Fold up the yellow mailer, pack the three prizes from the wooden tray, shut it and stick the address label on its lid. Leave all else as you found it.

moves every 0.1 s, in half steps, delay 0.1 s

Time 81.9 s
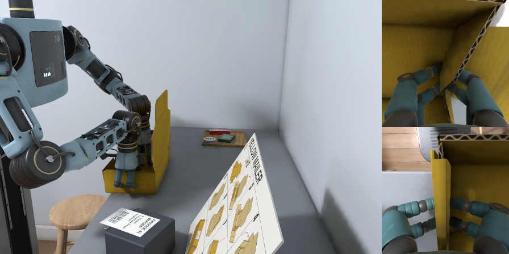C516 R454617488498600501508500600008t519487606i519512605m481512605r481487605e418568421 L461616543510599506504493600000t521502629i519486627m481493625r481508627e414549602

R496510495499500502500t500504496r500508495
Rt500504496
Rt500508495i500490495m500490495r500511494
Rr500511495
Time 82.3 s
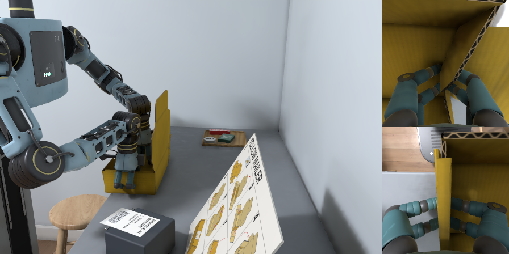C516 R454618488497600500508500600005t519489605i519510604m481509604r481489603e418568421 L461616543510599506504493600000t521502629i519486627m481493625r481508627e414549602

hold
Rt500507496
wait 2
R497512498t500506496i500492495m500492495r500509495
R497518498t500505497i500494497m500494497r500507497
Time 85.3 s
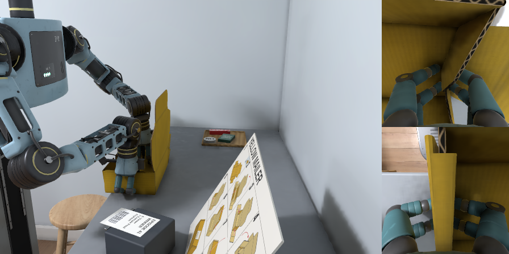C516 R454621488498600500508500600003t519490607i519509606m481509605r481489605e417569421 L461616543511599506504493600010t520508630i519482627m481489626r481513628e414549602

L499448521t499506501i500499503m500496504r500510503
L499430523t499500501m500498503r500500502
L501412522496500502500i500503501r500497501
L499400528486504508500t500498500i500504500r500495500
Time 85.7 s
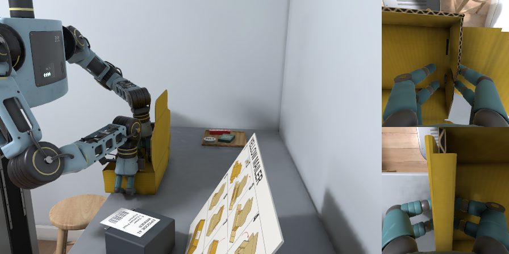C516 R454621488498600500508500600003t519490607i519509606m481509605r481489605e417569421 L461608546511599506504493600030t519522631i519476631m481481631r481525631e413545606

L499394535475506513500t500494498i500508498m500507498r500492498
L497392543468508517500t500499500i500502500m500499500r500498500
L496396544462508519500
L497422531470506514500m500497501
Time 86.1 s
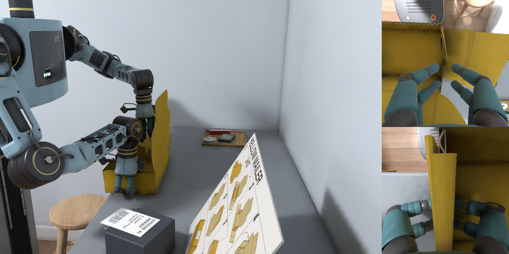C516 R454621488498600500508500600003t519490607i519509606m481509605r481489605e417569421 L461592551506600496507504600020t519518630i519482630m481483631r481518631e411532613

hold
hold
hold
hold
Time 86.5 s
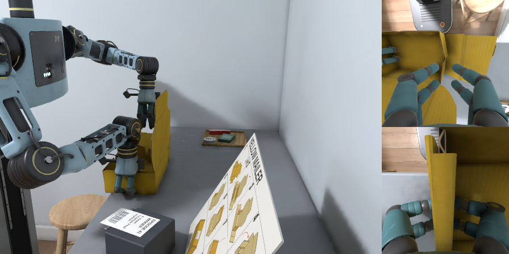C516 R454621488498600500508500600003t519490607i519509606m481509605r481489605e417569421 L461583555499599483509517598023t518520631i519480631m481480631r481520631e407521617

hold
Lt500501500m500499500
Lt500507502i500493502m500493502r500507502
Lt500522504i500478504m500478504r500522504
Lt500536502i500465502m500465502r500535502
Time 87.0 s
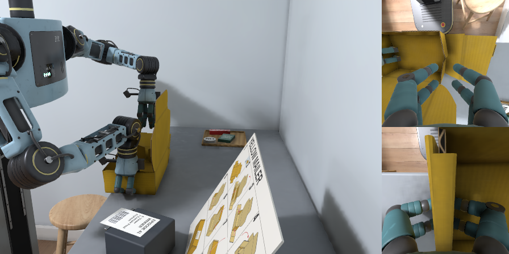C516 R454621488498600500508500600003t519490607i519509606m481509605r481489605e417569421 L461583555499598483509517598038t518528634i519473633m481473634r481527633e407521617

Lt500536498i500463499m500462498r500537498
Lt500525496i500472496m500472496r500528496
hold
hold
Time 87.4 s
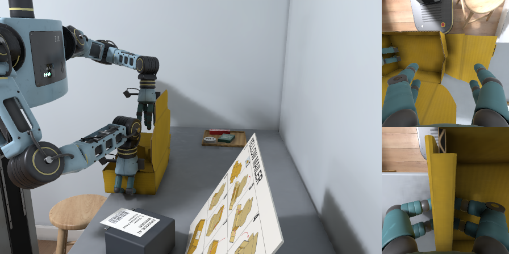C516 R454621488498600500508500600003t519490607i519509606m481509605r481489605e417569421 L461583555499598483509517598108t518563632i519439633m481438633r481561632e407521617

hold
L497500534486500503500t500495500i500505500m500505500r500495500
L497500569472502503500t500489500i500512500m500511500r500489500
L497500598462500504500t500489500i500512500r500489500
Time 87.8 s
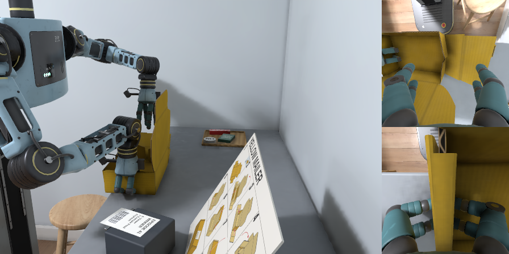C516 R454621488498600500508500600003t519490607i519509606m481509605r481489605e417569421 L461583557498598479509521597108t518562632i519438631m481437632r481562632e406520618

L502502610461498501500t500490499i500511499m500510499r500490499
L507514613468498499500t500490499i500511499m500510499r500490499
L508528611475498498500t500489496i500512494m500510499r500489497
L507544609t500488489i500512489m500511492r500488490
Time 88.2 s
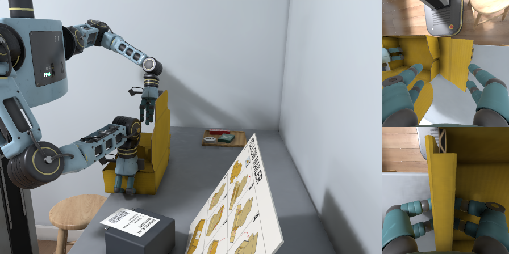C516 R454621488498600500508500600003t519490607i519509606m481509605r481489605e417569421 L461585575496591459508542591075t518546630i519454630m481452631r481547631e399499619

L506558603491500499500t500493492i500507491m500510489r500494495
L506570591t500496493i500503494m500506491r500495492
L504576576500500500500t500498499i500504499m500504500r500495499
L502580553t500493498i500511498m500510501r500488497
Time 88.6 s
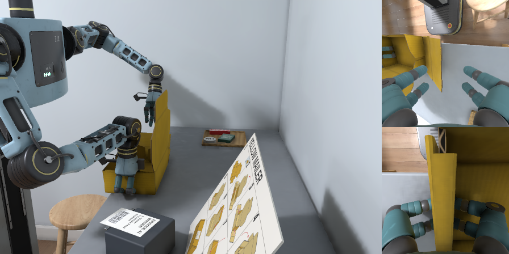C516 R454621488498600500508500600003t519490607i519509606m481509605r481489605e417569421 L462595590497589454508546589059t519538621i519462621m481461622r481538623e400505620

L500582533t500500499i500500499m500500498r500500497
L498582515t500502499
L498578503r500505498
L497556498
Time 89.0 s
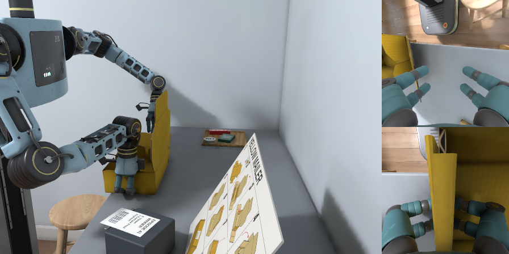C516 R454621488498600500508500600003t519490607i519509606m481509605r481489605e417569421 L463606595496589455508545589057t519537620i519464620m481463621r481537621e401512619

L498532496
hold
hold
hold
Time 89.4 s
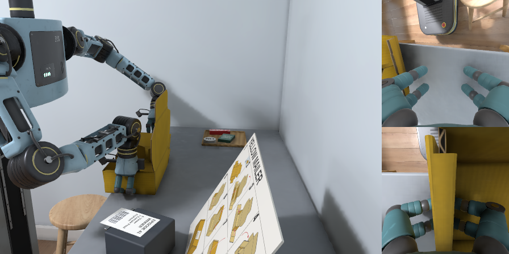C516 R454621488498600500508500600003t519490607i519509606m481509605r481489605e417569421 L463612595497589455508545589059t519538620i519462620m481462620r481538620e403518619

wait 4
L499496497
hold
hold
hold
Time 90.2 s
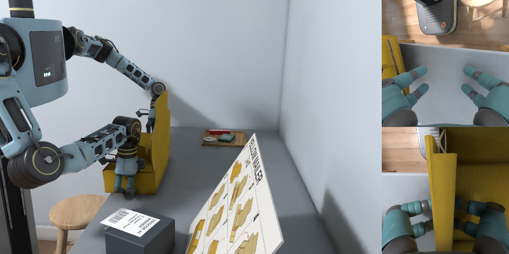C516 R454621488498600500508500600003t519490607i519509606m481509605r481489605e417569421 L463612594497589455508545589059t519538620i519462620m481462620r481538620e403517619

hold
L496494465493500500500
L493488432483500501500
L491478409470500502500
L491468406463500503500
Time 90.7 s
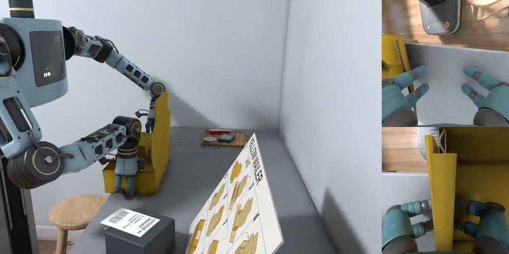C516 R454621488498600500508500600003t519490607i519509606m481509605r481489605e417569421 L462611589496587451508549587059t519538620i519463620m481462620r481538620e402517619

L491462409460500503500
Ri500490492r500512491 L491458414463500503500
L491462416470502502500i500499500
L491466421480502502500
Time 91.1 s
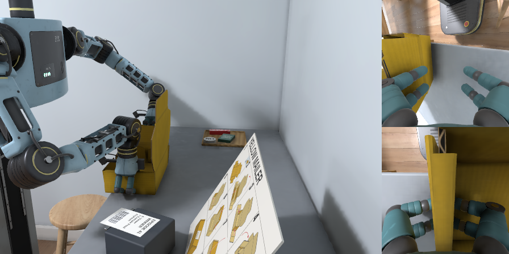C516 R454621488498600500508500600003t519490607i519509606m481509605r481489605e417569421 L461605574495576435507565575059t519538620i519462620m481462620r481538620e402518619

L492470424
L492474424494500501500
L492478424
L493484422
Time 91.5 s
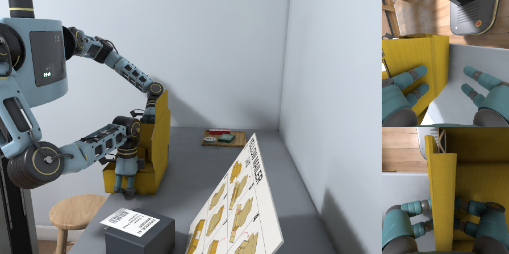C516 R454621488498600500508500600003t519490607i519509606m481509605r481490605e417569421 L460600562494571430507570571060t519538620i519462620m481462620r481538620e402518619

L493492422
L492502424501500498500
L492516426506500499500
L492526431510500499500i500499500m500499500
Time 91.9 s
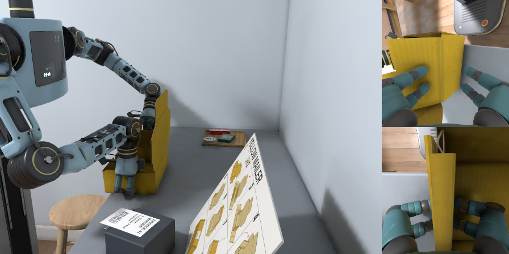C516 R454621488498600500508500600003t519490607i519509606m481509605r481490605e417569421 L459599551494571430507570571058t519538620i519463620m481463620r481538620e403521618

L494522449
L496514469m500498500
hold
hold
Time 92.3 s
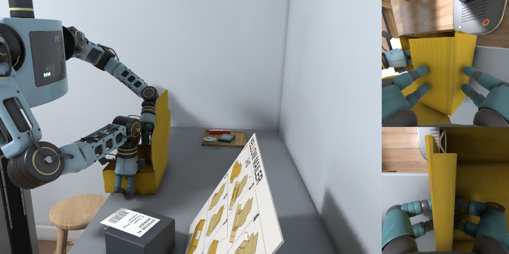C516 R454621488498600500508500600003t519490607i519509606m481509605r481490605e417569421 L458603543494574433507567574059t519538620i519462620m481462620r481538620e405526617

Lm500499501
hold
L498502499504500498500t500492494i500509493m500509493r500491493
L498510496515500498500t500488490i500513490m500513490r500487490
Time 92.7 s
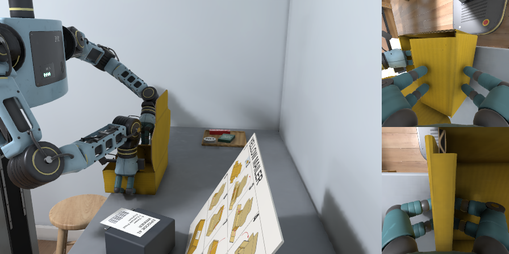C516 R454621488498600500508500600003t519490607i519509606m481509605r481490605e417569421 L458603543494574433507567574059t519538620i519462619m481462620r481538620e405526616

L499520494528500497500t500489490r500489490
L497526493540500497500t500491494i500510494m500510494r500491494
L499528494545500496500t500502502i500509497m500509497r500503502
L499526494548498495500t500498499i500503499m500503499r500497499
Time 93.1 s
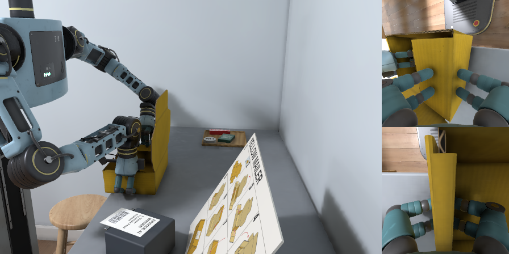C516 R454621488498600500508500600003t519490607i519509606m481509605r481490605e417569421 L458606543495583444508556583033t519524610i519475610m481475610r481525610e406528616

L500528496551498494500t500498498i500502499m500502499r500496498
L501526498551498494500t500495496r500493496e531538477
L502526501551500494500t500497499r500496498e533540474
L502528504550500496500t500499500i500501500m500501500
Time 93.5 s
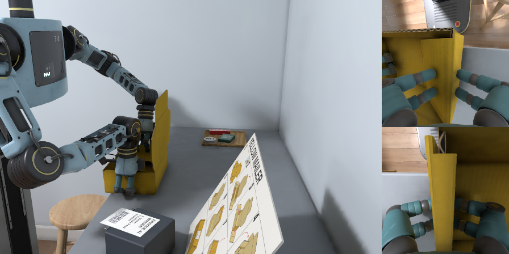C516 R454621488498600500508500600003t519490607i519509606m481509605r481490605e417569421 L458610544497595468508532594029t519523608i519478609m481478609r481523609e409532613

L503528507547500497500
L501530510543500499500
L501528513538500500500
L501522510m500501500
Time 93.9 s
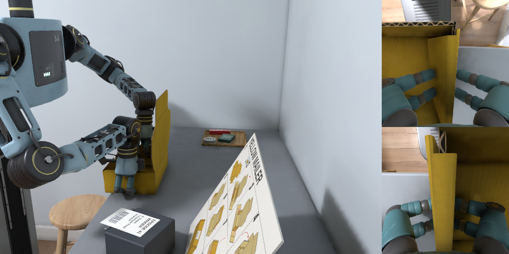C516 R454621488498600500508500600003t519490606i519509606m481509605r481490605e417569421 L459614545498600491509509599028t519522608i519478609m481478609r481521608e414539609

Lt500497499i500503498m500503498r500497498
L500506504507500500500t500496499i500504498
Lt500496499i500504498m500504498r500497498
Lt500497499i500505498m500505498r500497499
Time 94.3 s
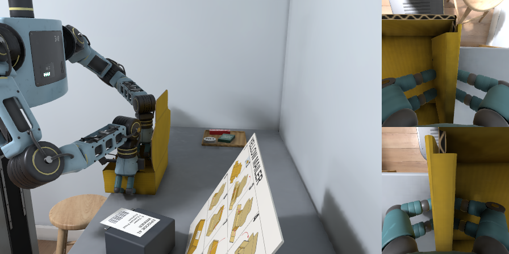C516 R454621488498600500508500600003t519490606i519509606m481509605r481490605e417569421 L459616546498600500509500600024t519519607i519479607m481479607r481519607e416542606

Lt500497499i500506498m500506498r500496499
Lt500497499i500506498m500506498r500496499
Lt500497499i500506498m500506498r500496499
R498500499500500500500 L498500499t500497499i500506497m500506497r500495498
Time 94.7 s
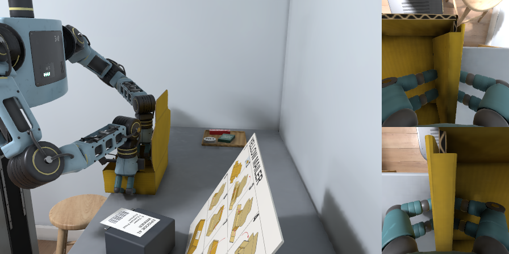C516 R454621488498600500508500600003t519490606i519509606m481509605r481490605e417569421 L459616546498600501509500600019t519517607i519482607m481482607r481517606e417542606

Li500506497m500506497
Lt500497498i500507496m500507496r500494497
R498500499 Lt500496498
L498500499i500507496m500507496r500493496
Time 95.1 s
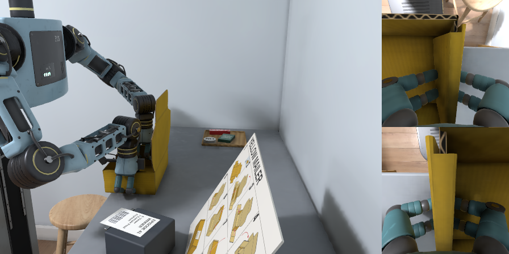C516 R454621488498600500508500600004t519490607i519509606m481509606r481490605e417569421 L459616546498600500509500600018t519516607i519483607m481482607r481516607e417542606

Li500508496m500508496
Lt500495497i500509495m500509495r500492495
L499504502
L498506503t500494496r500491494
L497510505i500510494m500510494r500490494
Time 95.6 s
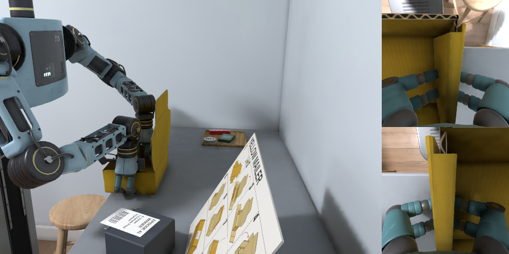C516 R454621488498600500508500600004t519490607i519509606m481509606r481490605e417569421 L459617546498600500509500600017t519516607i519483607m481483607r481516606e417542606

L497512505
L496514507
L497514508t500493496i500511493m500511493r500489493
hold
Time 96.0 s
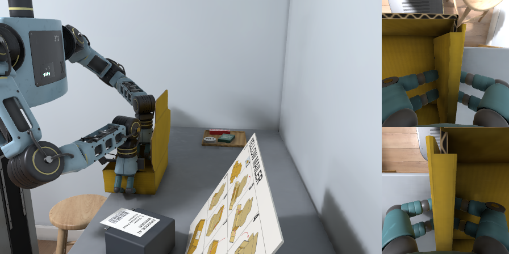C516 R453621488498600500508500600004t519490606i519509606m481509606r481490606e417569422 L459617547498600500509500600016t519516607i519484606m481483606r481516606e416542606

Lt500493495i500512492m500512492
hold
Lt500494495r500490493
L497510501i500509496m500509496r500491495
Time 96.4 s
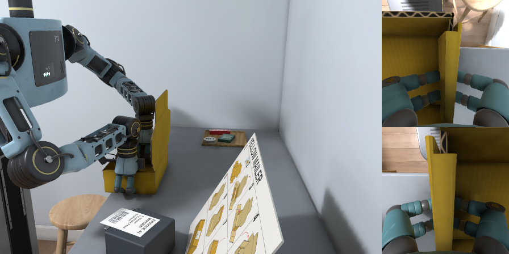C516 R453621488498600500508500600003t519490607i519509606m481509606r481490606e417569421 L459617547498600500509500600009t519513606i519488603m481488603r481512604e416542606

L498508499499500502500i500506498m500506498r500493497
Rt500506496m500489490r500512490 L497504498i500504500m500504500
Lr500495499
Li500504498m500504498
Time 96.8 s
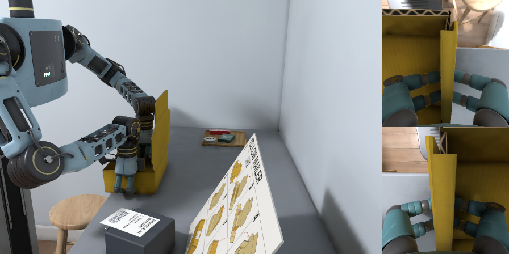C516 R453621488498600500508500600004t519490607i519509606m481509606r481490606e417569421 L459618548498600500508500600005t519511606i519490603m481490603r481511602e416542606

hold
Lt500496495
L497510498t500498497i500501500m500501500r500497501
L497518498t500499497i500499501m500499501r500500502
L497526498t500500498i500498502m500498502r500501503
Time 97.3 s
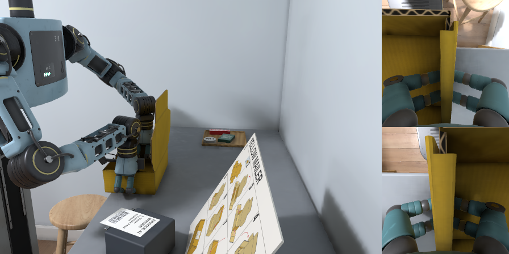C516 R453621488498600500508500600004t519490607i519509606m481509606r481490606e417569421 L459618548498600500508500600005t519512606i519490603m481490603r481511603e416542606

L497530498t500500499i500497503m500497503r500502503
Lt500496498i500502501m500502501r500497501
L499502497m500504499
L498492499t500496499m500504499
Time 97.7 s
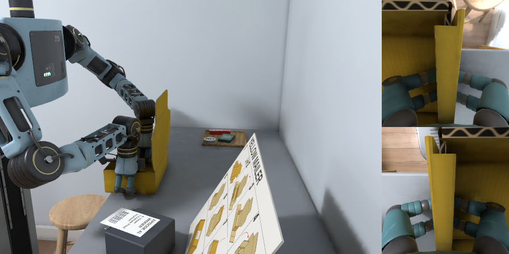C516 R454621488498600500508500600004t519490607i519509606m481509606r481490606e417569421 L459621548498600500509500600006t519511606i519489606m481489606r481512606e416543605

L499486497
L499486497r500497499
L499488497i500503499
L498496496
